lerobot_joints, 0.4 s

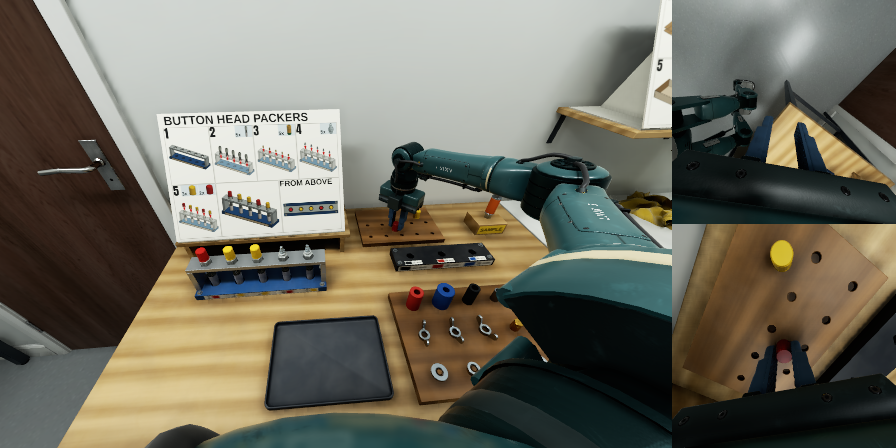R joints 79 63 -89 70 -93 81 -102, 499 -482 36, -1 -2 -100, -94 -34 1, 19. L joints 144 77 -124 125 -71 99 -44, 330 330 238, 0 1 -100, 100 0 0, 29. Torso joints 372. Base. Head -30 39. Camera 103 -43 491, 67 -39 -63, -51 -86 0
{"right_j1.pos": 78.7, "right_j2.pos": 63.1, "right_j3.pos": -88.5, "right_j4.pos": 70.4, "right_j5.pos": -92.9, "right_j6.pos": 80.7, "right_j7.pos": -102.4, "right_grip.pos": 17, "left_j1.pos": 143.7, "left_j2.pos": 76.9, "left_j3.pos": -123.7, "left_j4.pos": 124.7, "left_j5.pos": -70.6, "left_j6.pos": 99.5, "left_j7.pos": -44.3, "left_grip.pos": 27, "t1.pos": 371.8, "forward.pos": 0.0, "left.pos": 0.0, "turn_left.pos": 0.0, "pan.pos": -30.4, "tilt.pos": 39.0}

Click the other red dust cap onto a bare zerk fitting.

{"right_j1.pos": 83.8, "right_j2.pos": 64.7, "right_j3.pos": -86.4, "right_j4.pos": 77.2, "right_j5.pos": -93.0, "right_j6.pos": 88.0, "right_j7.pos": -97.4, "right_grip.pos": 9, "left_j1.pos": 143.7, "left_j2.pos": 76.9, "left_j3.pos": -123.7, "left_j4.pos": 124.7, "left_j5.pos": -70.6, "left_j6.pos": 99.5, "left_j7.pos": -44.3, "left_grip.pos": 27, "t1.pos": 371.8, "forward.pos": 0.1, "left.pos": 0.0, "turn_left.pos": 0.0, "pan.pos": -30.3, "tilt.pos": 39.0}
